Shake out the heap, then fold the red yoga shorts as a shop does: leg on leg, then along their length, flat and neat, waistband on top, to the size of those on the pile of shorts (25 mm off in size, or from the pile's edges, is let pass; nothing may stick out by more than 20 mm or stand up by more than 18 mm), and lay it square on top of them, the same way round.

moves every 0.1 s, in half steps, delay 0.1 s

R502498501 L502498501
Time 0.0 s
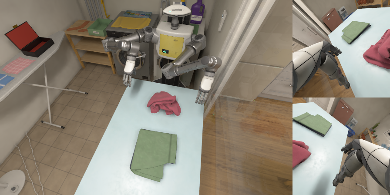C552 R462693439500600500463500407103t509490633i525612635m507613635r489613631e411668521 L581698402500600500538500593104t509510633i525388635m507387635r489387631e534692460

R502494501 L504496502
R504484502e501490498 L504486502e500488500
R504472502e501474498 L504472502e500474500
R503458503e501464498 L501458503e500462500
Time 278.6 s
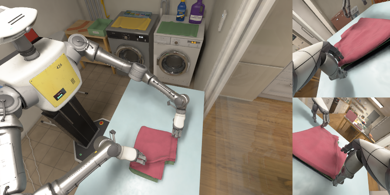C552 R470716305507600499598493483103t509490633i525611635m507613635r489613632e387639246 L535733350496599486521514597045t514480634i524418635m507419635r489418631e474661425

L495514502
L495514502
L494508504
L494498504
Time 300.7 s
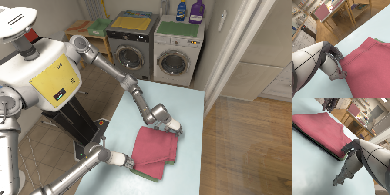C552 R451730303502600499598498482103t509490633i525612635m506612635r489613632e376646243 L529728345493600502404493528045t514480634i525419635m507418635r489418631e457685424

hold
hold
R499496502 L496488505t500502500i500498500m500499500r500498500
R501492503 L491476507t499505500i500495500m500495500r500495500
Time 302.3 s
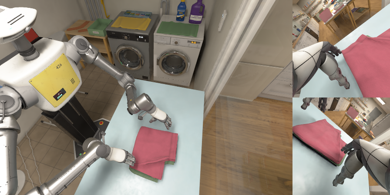C552 R454719305504600499598496482103t509490633i525612635m506612635r489613632e378640243 L507715356497600500404497528104t509510633i525388635m507388636r488387632e450693438

R502484505501500498500 L431494532500500496500e468522535
R503484503 L431496532500500496500e468520536
R503484503 L431498530498500495500e465520533
R502486505498500499500 L434500529498500495500
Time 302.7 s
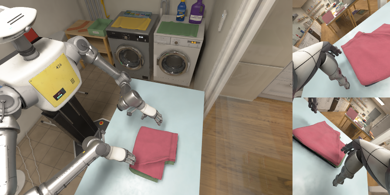C552 R455716305505600499598495482103t509490633i525612635m506612635r489613632e379639242 L493714362502600499404502528104t509510633i525388635m507388636r488387632e442699446

R502488505 L439500527500500496500
R500490504 L450500522
L471500514500500500500
R499498502 L489498506500500500500
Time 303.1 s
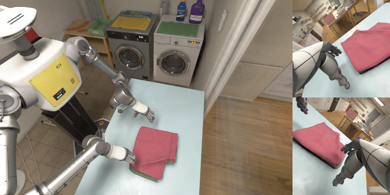C552 R455714306505600499598495482103t509490633i525612635m506612635r489613632e380638243 L482714367505600498404505528104t509510633i525388635m507388636r488387632e434703452

hold
hold
R494490498 L497492507
R489480491501502498500 L492482514
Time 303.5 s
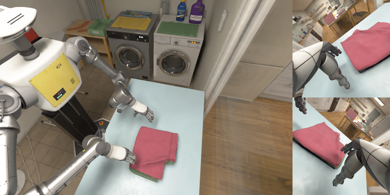C552 R455714306505600499598495482103t509490633i525612635m506612635r489613632e380638243 L481714367505600498404505528104t509510633i525388635m507388636r488387632e433703452

R486472486 L491474518
R485470483500504500500 L490470520
R484468481 L490468524
R482466480500504500500 L489466526e511492511
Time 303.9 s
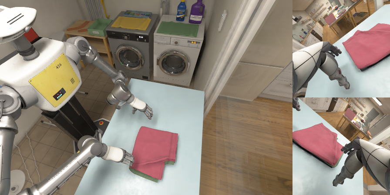C552 R453709303505600499598495480103t509490633i525612635m506612635r489613632e376634240 L479709371505600498404505528104t509510633i525388635m507388636r488387632e434703454

R482464480500504500500 L487466525
R482466480500504500500 L488466523
R482468480500504500500 L488468523
R483470482 L491468522
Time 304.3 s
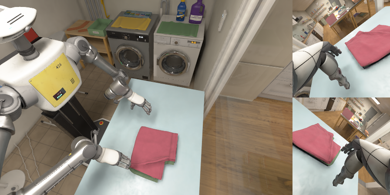C552 R449702298506600499597494477103t509490633i525612635m506612635r489613632e371628238 L477702376505600498404506528104t509510633i525388635m507388636r488387632e435702456

R487472484499504502500 L490472520
R490478487 L491478516
R493486495 L496488509
hold
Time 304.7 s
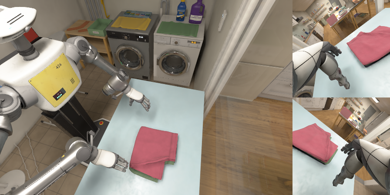C552 R447697294505600499597495475103t509490633i525612635m506612635r489613632e366623236 L476697379505600498404505528104t509510633i525388635m507388636r488387632e436701456

hold
hold
hold
hold
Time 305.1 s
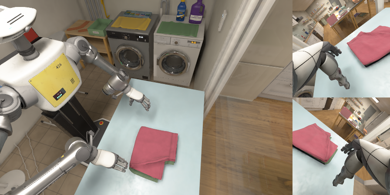C552 R447697294505600499597495475103t509490633i525612635m506612635r489613632e366622236 L476697379505600498404505528104t509510633i525388635m507388636r488387632e436701456

hold
hold
hold
hold
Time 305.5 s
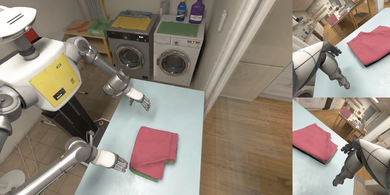C552 R447697294505600499597495475103t509490633i525612635m506612635r489613632e366622236 L476697379505600498404505528104t509510633i525388635m507388636r488387632e436701456

done
